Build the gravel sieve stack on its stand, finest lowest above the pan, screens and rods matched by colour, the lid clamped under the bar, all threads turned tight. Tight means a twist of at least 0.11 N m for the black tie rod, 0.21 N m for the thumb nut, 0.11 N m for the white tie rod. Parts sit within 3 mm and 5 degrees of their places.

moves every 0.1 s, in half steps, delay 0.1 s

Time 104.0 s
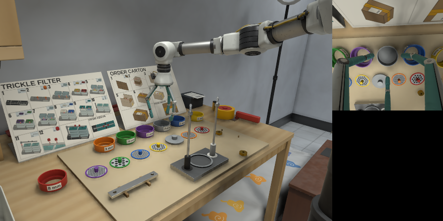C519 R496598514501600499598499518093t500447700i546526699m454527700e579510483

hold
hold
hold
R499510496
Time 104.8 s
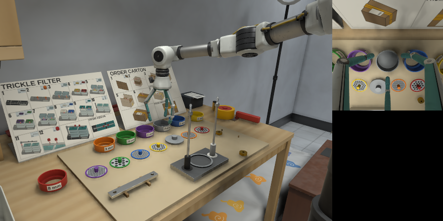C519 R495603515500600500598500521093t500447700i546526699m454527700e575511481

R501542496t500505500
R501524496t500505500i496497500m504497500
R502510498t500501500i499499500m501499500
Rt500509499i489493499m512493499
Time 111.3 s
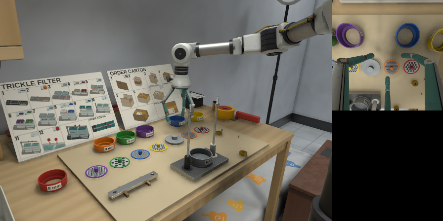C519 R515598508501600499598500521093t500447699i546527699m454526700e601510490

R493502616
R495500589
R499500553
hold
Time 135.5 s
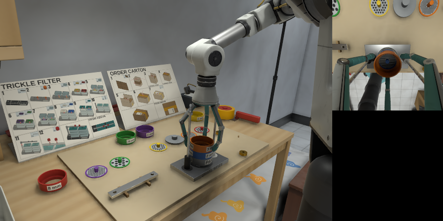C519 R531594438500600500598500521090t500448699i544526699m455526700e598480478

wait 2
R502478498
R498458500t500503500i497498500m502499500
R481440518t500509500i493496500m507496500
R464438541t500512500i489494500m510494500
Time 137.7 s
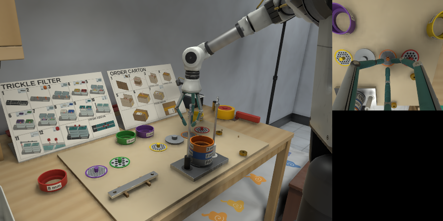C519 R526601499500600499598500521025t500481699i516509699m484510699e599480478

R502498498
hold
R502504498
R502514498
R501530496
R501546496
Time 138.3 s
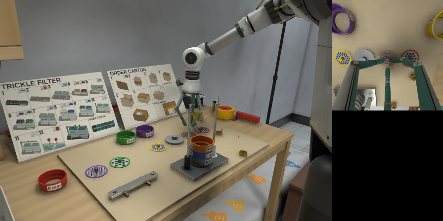C519 R526602499500600500598500521025t500481699i517510699m484510699e598480478

R501550496t500504500i496498500m503498500
R502546498
R502532498t500504500i496498500m503498500
R502518498t500504500i496498500m503498500
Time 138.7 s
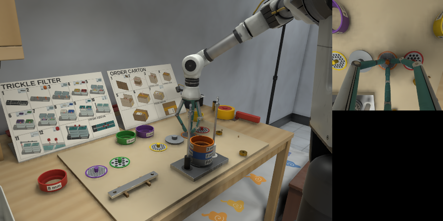C519 R526610499500600499598500521019t500484699i514508699m486508699e596484479

Rt500504500i496498500m503498500
Ri497498500m503498500
Rt500501500
Rt500505498i493496497m506496497
Rt500509497i489493495m510494496
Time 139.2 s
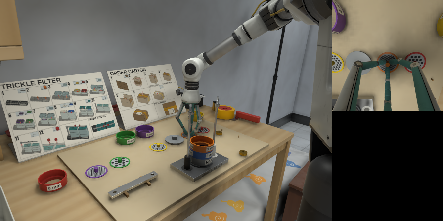C519 R526612499500600500598500521012t500488699i510506700m489506699e595486479

Rm510494496
Rt500508497
R499496496m510494496
Ri489493496
Rt500508497i489493495m511494496
hold
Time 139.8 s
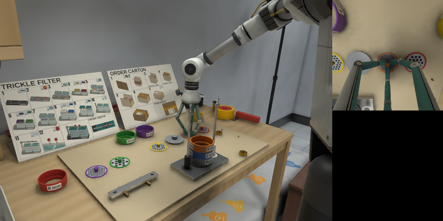C519 R526612499500600500598500521009t500489699i509506699m490506699e595486479

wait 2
R501494496
R501476496
R500454492
R496426472
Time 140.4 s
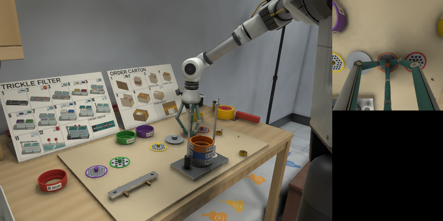C519 R526612499500600500598500521009t500489698i509506699m490506699e595485479

R490412447
R481416412
R478428388e516484499
R472440373
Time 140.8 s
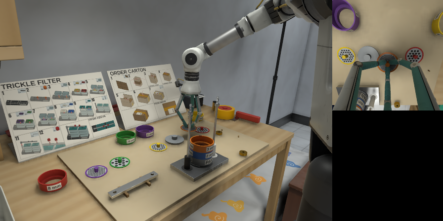C519 R524600493500600500598500521009t500489698i509506699m490506699e599479478

R471446367
R472448365
R478450363
R493454364
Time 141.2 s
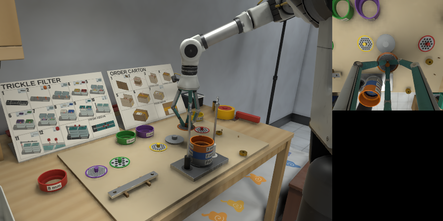C519 R519591472500600500598500521009t500489698i509506699m490506699e599479478

R515464364
R546478371
R567492383
R570502407
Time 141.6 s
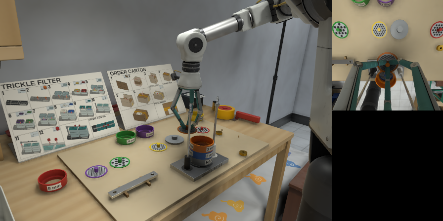C519 R520585451500600500598500521009t500489698i509506699m490506699e598480478

R559506432
R538506459
hold
Ri489492495m512493495
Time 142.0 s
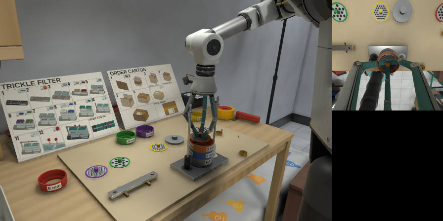C519 R530586439500600500598500521009t500489698i509506699m490506699e601477478

hold
R501498496
hold
R501502496
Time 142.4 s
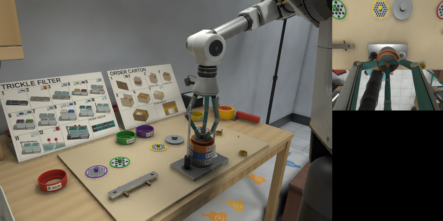C519 R530586438500600500598500521009t500489698i509505699m490506698e601477478

R502510498
R502520498
R502528498
R502530498
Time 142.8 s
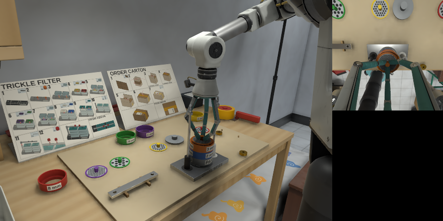C519 R530589438500600500598500521009t500489698i509505699m490506698e600478478

R502530498
R502522498t500504499i494496498m506497498
Rt500499500i500500501m500500501
Ri501500500m499500500
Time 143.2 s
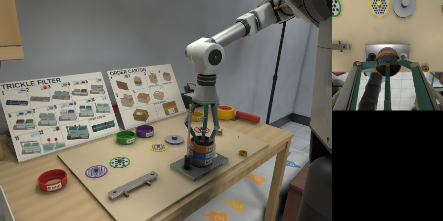C519 R530593438500600500598500521010t500489699i509506699m490506699e599480478

Rt500499500i501501500m499501500
Rt500498500i502501499m498501499
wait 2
Rt500499500i502501500
R501492496t500498501i502501501m499501501
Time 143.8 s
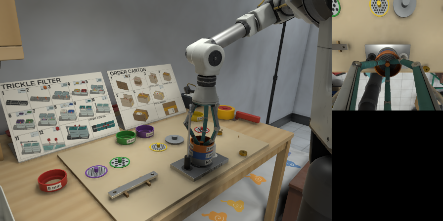C519 R530594438500600500598500521016t500485699i512507699m487507698e598480478

R502476498i502501501
R496456501t500496501i504502501m496502501
R478446523t500491500i508505500m492505500
R453448549t500486500i512507500m488507500
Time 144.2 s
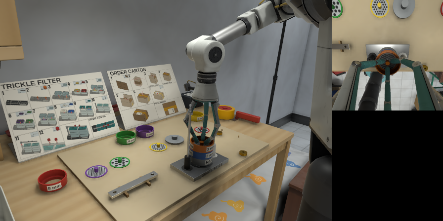C519 R530590438500600500598500521023t500482700i516509700m485509699e599479478

R430468575t500484500i515508500m485509500
R415492590t500483500i515509500m485509500
R409512598t500483500i515509500m485509500
R408522602t500483500i515509500m485509500
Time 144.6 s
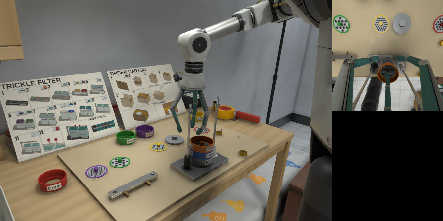C519 R519585450500600499598500521064t500461700i533519700m467519699e598480478

R407526600m489506500e446548508
R408528602e440544505
R407528600i502501500e435544502
R407528600e430548499
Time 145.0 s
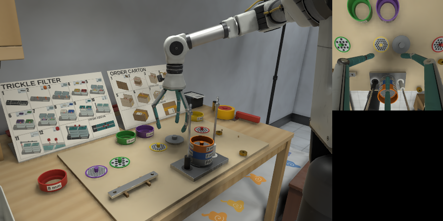C519 R504590467500600499598500521093t500447700i545526700m454527699e589488479

R407528600
R409528600
R409526600
R412524595
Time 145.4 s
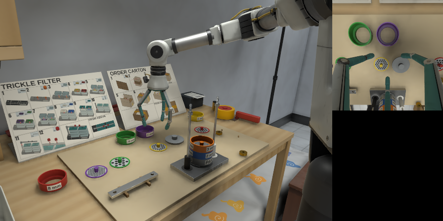C519 R489595484501600499598500521093t500447700i546527700m454527699e577496479

R427522579
R446516561
R469508535
hold
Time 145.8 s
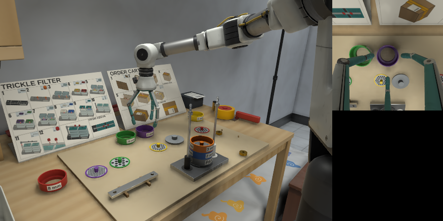C519 R478599497501600499598500521093t500447700i546527700m454527699e563503476

hold
hold
hold
hold
R502510498
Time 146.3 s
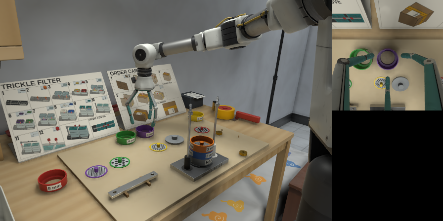C519 R476599498500600500598500521093t500447700i546527700m454527699e561504476

R502524498
R502540498
R500548498t500502500i498499500m503499500
R502548498t500505500i496497500m504497500
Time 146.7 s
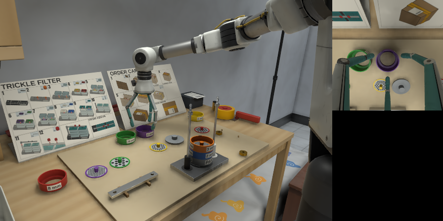C519 R476604498500600500598500521093t500447700i546527700m454527699e560505475

R502540498m504497500
R501526496t500505500i496497500m504497500
Ri495498500m505497500
Rt500515497i481490497m519490497
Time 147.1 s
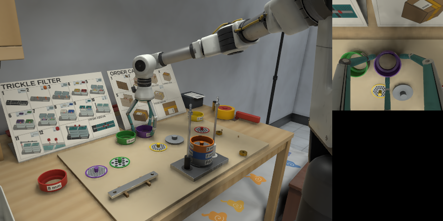C519 R476610498500600499598500521082t500453700i541523700m459523699e558508474

Rt500503499i496498499m504498499
Rt500507499i490495499m510495499
Ri490494499m510494499
Rt500504500i493496499m507496500
Rt500503500i495498500m505497500
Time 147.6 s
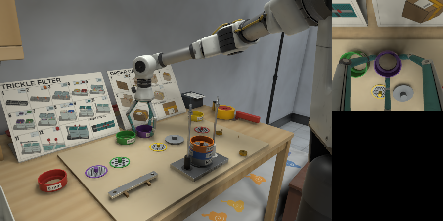C519 R476611498500600500598500521077t500455699i539522699m461522699e558509474

R503484497t500502500i496499500m504498500
R503464497t500501500i497499500m503499500
R513440487
R530420467t500503500i495498499m505498499
R552418439t500504500i494497499m507497499
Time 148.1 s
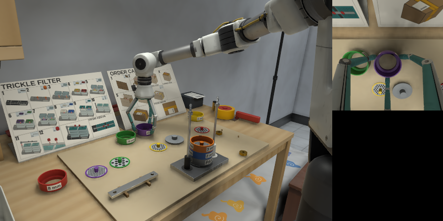C519 R476607498500600500598500521078t500455699i539523700m460523700e560507475

R574430416t500505500i493497499m507496499
R589448401t500504499i494497499m506497499
R595458393t500503500i495498500m505497500
R597462391t500501500i496498500m504498500
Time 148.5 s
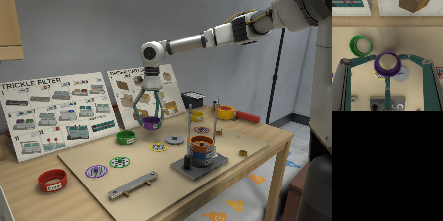C519 R486596487499600501598500521077t500455699i539523699m460523699e573499478

R597460391i497499500m503499500
R599462390
R599462390t500503499i495498499m505498499
R599464390i494497499m506497499
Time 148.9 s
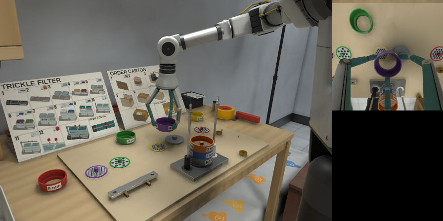C519 R501590470499600501598501521078t500455699i539523700m460523700e586490480

R597464391t500503500
R597470391
R597482391
R587494401i495498500m505498500
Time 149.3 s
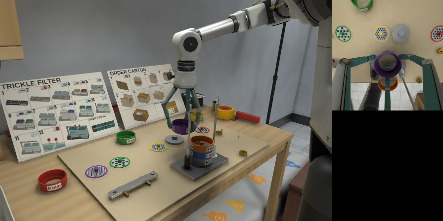C519 R517585453499600501598501521078t500455699i539523699m460523699e597481479

R570502419
R549506444t500502500i496498500m504498500
R526504468
hold
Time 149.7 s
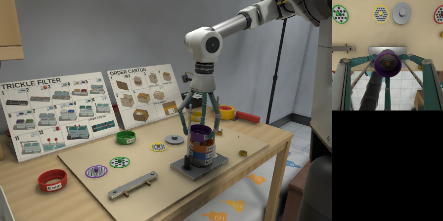C519 R529584439500600500598500521078t500455700i539523700m460523700e601477478

hold
Rm505498499
Ri495498499
R502500498
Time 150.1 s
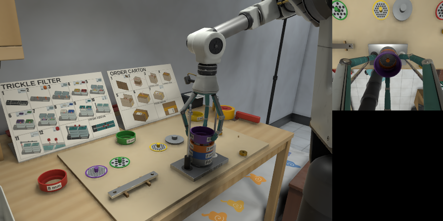C519 R530585438500600500598500521078t500455700i539523700m460523699e601477478

R503508497
R503518497i497499500m504498500
R503518497t500501500i499500500m501499500
R501510496t500499500i501500500m499500500
